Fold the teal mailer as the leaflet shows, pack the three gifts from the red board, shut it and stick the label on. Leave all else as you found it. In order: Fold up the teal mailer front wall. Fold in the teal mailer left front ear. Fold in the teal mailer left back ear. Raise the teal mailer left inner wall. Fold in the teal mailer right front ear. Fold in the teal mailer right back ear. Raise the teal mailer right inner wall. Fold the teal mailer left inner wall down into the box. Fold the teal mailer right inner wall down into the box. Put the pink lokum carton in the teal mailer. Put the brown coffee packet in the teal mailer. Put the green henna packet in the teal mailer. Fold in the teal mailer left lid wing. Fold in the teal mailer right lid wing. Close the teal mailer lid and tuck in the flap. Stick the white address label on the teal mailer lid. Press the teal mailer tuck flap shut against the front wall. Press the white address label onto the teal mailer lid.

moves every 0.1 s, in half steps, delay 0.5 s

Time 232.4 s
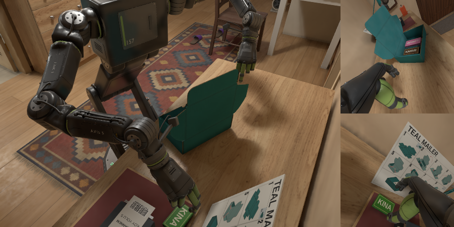C542 R501659344499600501578501437072t515503625i524590625m506590626r490540566l479539560e409614390 L571655487500600499528500596069t515495625i524411626m507411626r490460565l479461559e561588584

hold
hold
R496540501e530512504
R496580499e532528510
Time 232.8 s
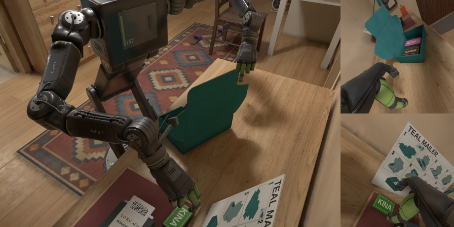C542 R501659344499600500578501437072t515503625i524590625m506590626r490540566l479539560e409615390 L571655487500600500528500596069t515495625i524411626m507411626r490460565l479461559e561588584

R496594501e538538514
R497584503e540536514
R497568503
R495550503
R497528505
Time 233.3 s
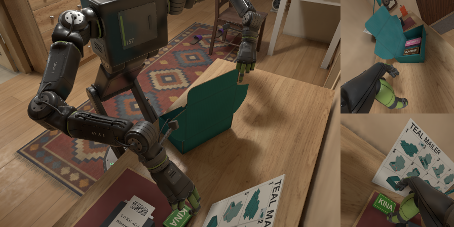C542 R501665344499600500578501437072t515503625i524590625m506590626r490540566l479539560e410615391 L571655487500600499528501596069t515495625i524411626m507411626r490460565l479461559e561588584

hold
hold
Rt500505500i500494500m500494500
R495500503t500511500i500488500m500488500
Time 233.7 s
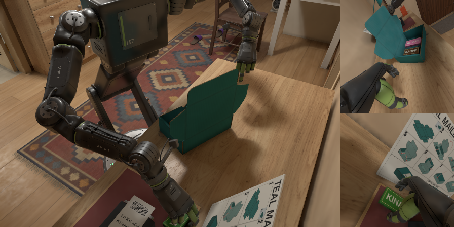C542 R501681344499600500578501437072t515503625i524590625m506590626r490540566l479539560e411622393 L571655487500600500528500596069t515495625i524411626m507411626r490460565l479461559e561588584

Rt500511500i500488500m500488500
Rt500510500i500488500m500488500
Rt500510500i500495500m500494500
Rt500499500i500499500m500499500
Rt501505499i499499499m500499498r500500499l500500499
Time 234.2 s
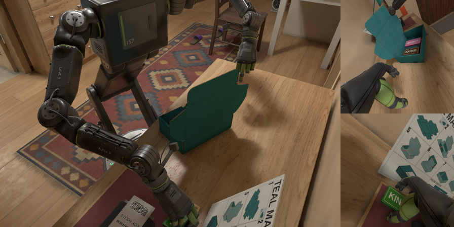C542 R501684344499600500578501437070t515504625i524589625m506589626r490540566l479539560e412623394 L571655487500600499528500596069t515495625i524411626m507411626r490460565l479461559e561588584

Rt501509498i499496499m500496498r500500497l500500497
Rt501511498m500495498l501500497
Rt500512499i500493500m500493499r500500497
Rr500500497l501501497
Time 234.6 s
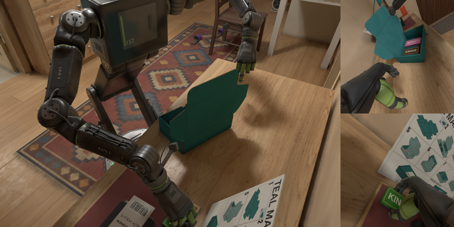C542 R501684344499600500578501437049t515513625i524577626m506577626r490540566l479539560e412623394 L571655487500600500528500596069t515495625i524411626m507411626r490460565l479461559e561588584

Ri500493499
Rr500500497
Rr500500497l500500498
hold
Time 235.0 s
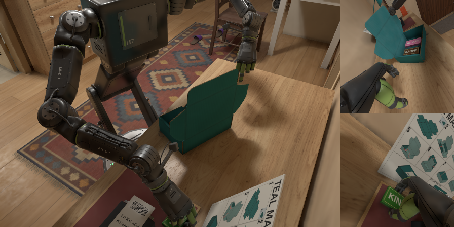C542 R501684344499600500578501437048t515514624i523577625m506577625r490540563l479539557e412623394 L571655487500600500528500596069t515495625i524411626m507411626r490460565l479461559e561588584

hold
Rt501513499r500501498l500501498
R497498503
hold
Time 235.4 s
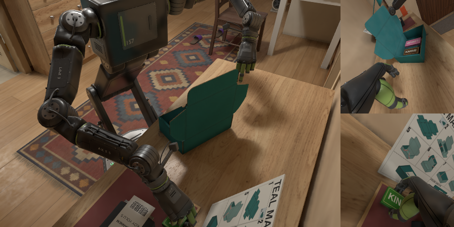C542 R501684344499600500578501437047t515513624i524575625m507576625r490540560l479540554e412623394 L571655487500600500528500596069t515495625i524411626m507411626r490460565l479461559e561588584

Rr499501499l500501499
hold
R495484505
R495454503r500502499
R495420503
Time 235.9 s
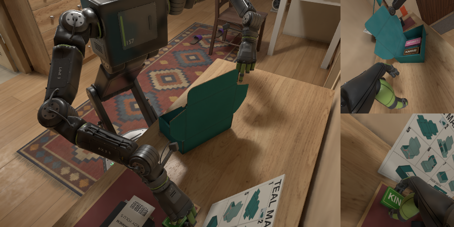C542 R501683344499600500578501437047t515514625i524576625m507576625r491541557l479541551e412623394 L571655487500600500528500596069t515495625i524411626m507411626r490460565l479461559e561588584

R497398505
R486402521500494498500
R472422553500482500500e477470492
R455454577500472500500
R445482593500462500500
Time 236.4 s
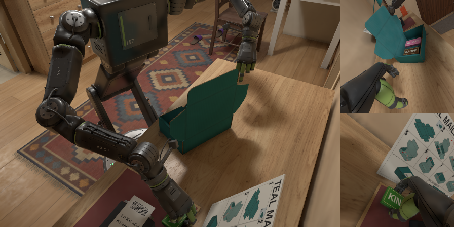C542 R501679344499600500578501437047t515514625i524576625m507576625r490542556l478542551e411622393 L571655487500600500528500596069t515495625i524411626m507411626r490460565l479461559e561588584

R441500603500458500500
R443502603500456500500
R442504605502456500500
R442504605502456500500
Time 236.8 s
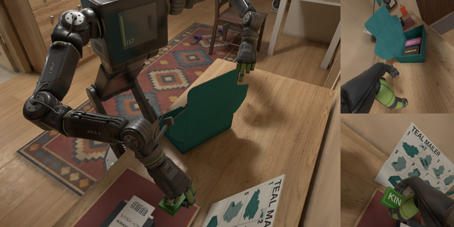C542 R499659349500600500581500442047t515514625i524576625m507576625r490543556l478542551e404614391 L571655487500600500528501596069t515495625i524411626m507411626r490460565l479461559e561588584

R442506605502456500500
R442506605502456500500
R446504606500456500500
R454504608500456500500e482488508
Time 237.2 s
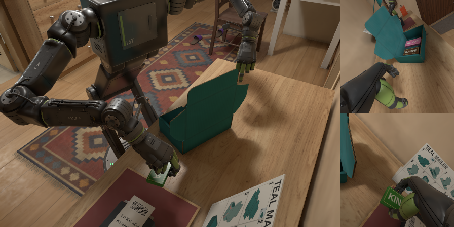C542 R487657369500600499595500468047t515514625i524576625m507576625r490543556l478542551e387612394 L571655487500600500528500596069t515495625i524411626m507411626r490460565l479461559e561588584

R487506600502458500500
R537508588502456500500
R578512574502456500500
R598510562500458500500
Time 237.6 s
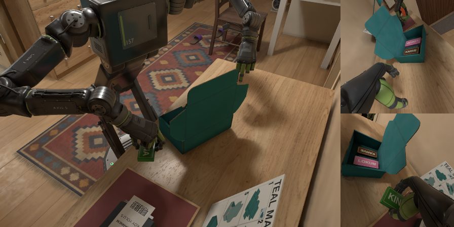C542 R475657392500600500600500500047t515514625i524576625m507576625r490543556l478542551e374607399 L571655487500600500528500596069t515495625i524411626m507411626r490460565l479461559e561588584

R603508559500464500500
R600508561500476500500
R598508560500488500500t502512498
R599506558
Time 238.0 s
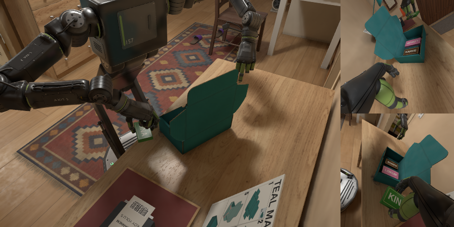C542 R473657413500600500595500532047t515514625i524576625m507576625r490543556l478542551e374608399 L571655487500600499528500596069t515495625i524411626m507411626r490460565l479461559e561588583

R575504546e599510507
R535504525e552502505
hold
hold
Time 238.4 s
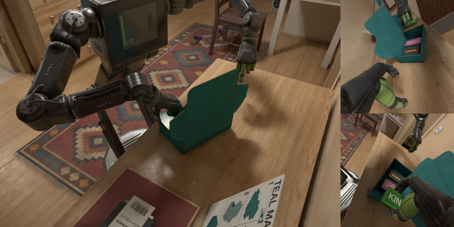C542 R495659425499600500583500555047t515514625i524576625m507576625r490543556l478542551e402619393 L571655487500600500528500596069t515495625i524411626m507411626r490460565l479461559e561588583

hold
R501534496
R504566491
R501576494
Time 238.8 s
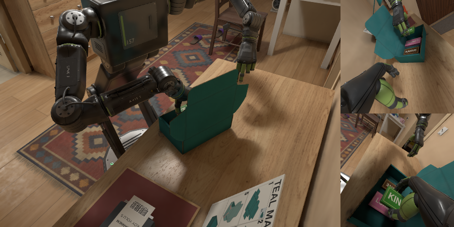C542 R511660434499600500582501557047t516514624i524576625m507576625r490543556l478542551e421622394 L571655487500600500528501596069t515495625i524411626m507411626r490460565l479461559e561588584

R498568500
R495556503
R496542501
R498522501t500512499
